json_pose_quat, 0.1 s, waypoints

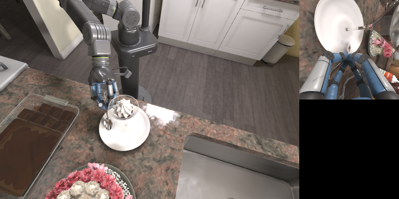R 559 -333 989, 64 -22 -74, 13 -91 39, 6, tips 0 -15 145, 6 -2 145, -2 6 145, -15 1 145. Camera 884 -366 1493, -46 32 -83, 48 88 8
{"arm": {"position": [0.559, -0.333, 0.989], "rotation": [0.165, 0.923, 0.128, 0.322], "gripper": 0.006, "thumb": [0.000, -0.015, 0.145], "index": [0.006, -0.002, 0.145], "middle": [-0.002, 0.006, 0.145], "ring": [-0.015, 0.001, 0.145]}}

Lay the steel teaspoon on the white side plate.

{"arm": {"position": [0.587, -0.328, 0.967], "rotation": [0.163, 0.922, 0.131, 0.325], "gripper": 0.000, "thumb": [0.000, -0.012, 0.144], "index": [0.000, 0.000, 0.142], "middle": [0.000, 0.001, 0.142], "ring": [-0.009, -0.002, 0.143]}}
